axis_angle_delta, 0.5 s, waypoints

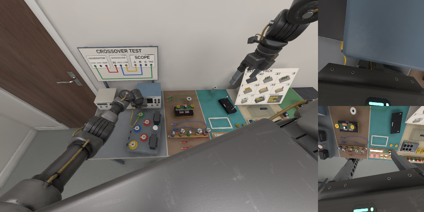R 346 -528 1285, 0 0 -100, 0 -100 0, 110. L 619 -55 908, 25 -8 -97, -31 -95 0, 13. Base. Camera 115 -23 1620, 54 -20 -82, -34 -94 0

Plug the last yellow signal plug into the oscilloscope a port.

right position: 0.2 -0.1 -0.1; rotation: 0.51 0.86 0.04 0.1
left position: -0.3 0.0 0.0; rotation: 0.18 0.98 -0.06 2.0; gripper: 1.9
